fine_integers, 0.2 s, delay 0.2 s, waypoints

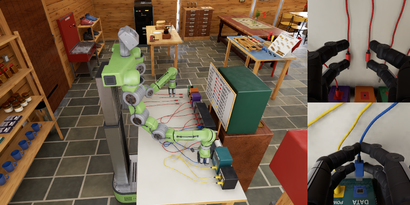R 512 -365 846, -1 0 -100, -1 100 0, 0, tips 18 -1 146, 18 7 147, -18 13 145, -18 -12 145. L 400 412 903, 0 0 -100, 0 100 0, 30, tips 18 23 147, 18 -23 147, -18 -23 147, -18 23 147. Base. Camera 170 -1158 1918, 2 82 -57, 100 -5 -3
51163,-36453,84618,102,-31320,-38,0,1841,-111,14594,1842,733,14735,-1842,1274,14529,-1842,-1196,14539,39958,41165,90262,19,-31371,-7,3006,1842,2320,14681,1842,-2286,14680,-1842,-2288,14680,-1842,2289,14680,0,0,0

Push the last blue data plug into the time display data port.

53785,-36467,84396,102,-31319,-38,39,1801,3488,11665,1842,-4343,9888,-1842,-3494,10740,-1842,3597,10638,39949,41148,90276,19,-31375,2,2933,1842,2279,14736,1842,-2262,14689,-1842,-2263,14689,-1842,2262,14689,3,2,1
